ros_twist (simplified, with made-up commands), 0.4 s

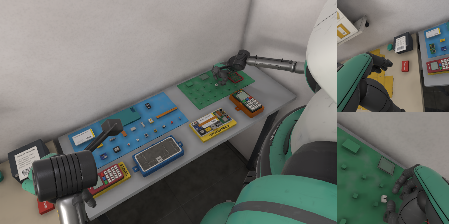R 424 -520 19, -1 -1 -100, 85 -53 0, 6, tips 18 32 107, 18 63 108, 6 43 74, -10 40 66, -21 39 60. L 415 274 341, 0 0 -100, -100 0 0, 96, tips 15 12 123, 21 -106 124, 4 -106 125, -12 -107 122, -28 -104 102. Base. Camera 116 328 812, 39 -53 -75, -83 -55 -3

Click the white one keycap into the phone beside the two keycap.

right_twist: {linear: {x: -0.002, y: -0.003, z: -0.005}, angular: {x: -0.01, y: -0.01, z: 0.45}}
right_gripper: {position: 0.007}
right_thumb: {thumb_x: 0.000, thumb_y: 0.000, thumb_z: 0.000}
right_index: {index_x: 0.000, index_y: 0.000, index_z: 0.000}
right_middle: {middle_x: 0.000, middle_y: 0.000, middle_z: 0.000}
right_ring: {ring_x: 0.000, ring_y: 0.000, ring_z: 0.000}
right_little: {little_x: 0.000, little_y: 0.000, little_z: 0.000}
left_twist: {linear: {x: 0.000, y: 0.000, z: 0.000}, angular: {x: 0.00, y: 0.00, z: 0.00}}
left_gripper: {position: 0.096}
left_thumb: {thumb_x: 0.000, thumb_y: 0.000, thumb_z: 0.000}
left_index: {index_x: 0.000, index_y: 0.000, index_z: 0.000}
left_middle: {middle_x: 0.000, middle_y: 0.000, middle_z: 0.000}
left_ring: {ring_x: 0.000, ring_y: 0.000, ring_z: 0.000}
left_little: {little_x: 0.000, little_y: 0.000, little_z: 0.000}
cmd_vel: {linear: {x: 0.000, y: 0.000}, angular: {z: 0.000}}
